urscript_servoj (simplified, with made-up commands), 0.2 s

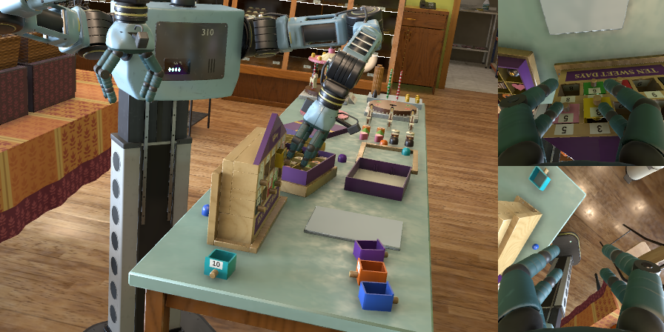R joints 120 63 -96 107 -71 106 -39, 424 -280 315, -1 0 -100, -10 -100 0, 54, tips 19 -35 131, 19 35 131, -19 35 131, -19 -35 131. L joints 110 46 -116 103 -59 77 -4, 418 151 156, -27 -21 -94, 62 -78 0, 58, tips 19 37 131, 19 -37 131, -19 -33 131, -19 33 131. Torso joints 735. Base. Camera 1533 -707 582, -80 51 -32, 51 85 9
right: servoj([2.0917, 1.1059, -1.6705, 1.8683, -1.2319, 1.8530, -0.6724])
right: rq_move(132)
right: set_thumb([0.019, -0.035, 0.131])
right: set_index([0.019, 0.035, 0.131])
right: set_middle([-0.019, 0.035, 0.131])
right: set_ring([-0.019, -0.035, 0.131])
left: servoj([1.9116, 0.8044, -2.0169, 1.7966, -1.0268, 1.3396, -0.0669])
left: rq_move(123)
left: set_thumb([0.019, 0.037, 0.131])
left: set_index([0.019, -0.037, 0.131])
left: set_middle([-0.019, -0.033, 0.131])
left: set_ring([-0.019, 0.033, 0.131])
set_torso([0.735])
set_base([0.000, 0.000, 0.0000])

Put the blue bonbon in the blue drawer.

right: servoj([2.0911, 1.1053, -1.6710, 1.8667, -1.2327, 1.8527, -0.6737])
left: servoj([1.9163, 0.8094, -2.0151, 1.8505, -1.0347, 1.3263, -0.0382])
left: rq_move(131)
left: set_thumb([0.019, 0.036, 0.131])
left: set_index([0.019, -0.035, 0.131])
left: set_middle([-0.019, -0.036, 0.131])
left: set_ring([-0.019, 0.035, 0.131])
